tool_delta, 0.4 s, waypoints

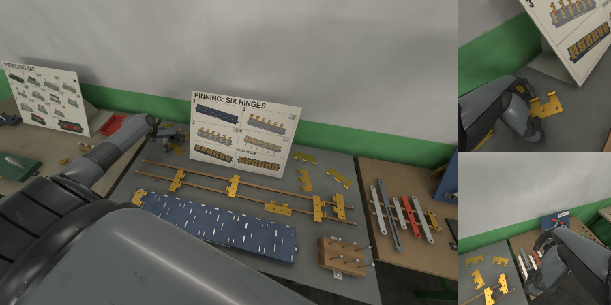R 541 261 187, -39 90 18, 86 28 44, 24, tips 17 19 107, 26 74 109, 6 44 75, -13 41 67. L -259 676 527, 15 97 -17, -62 -4 -78, 23, tips 17 -19 108, 26 -73 109, 6 -44 66, -13 -41 58. Base. Head 26 54. Camera 675, 0 81 59, 100 0 0

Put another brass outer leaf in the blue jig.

R500500500500500500499t500500500i500500500m500500500r500500500 L514510473499499505486t501493499i499506499m500499498r500499498 B500500500
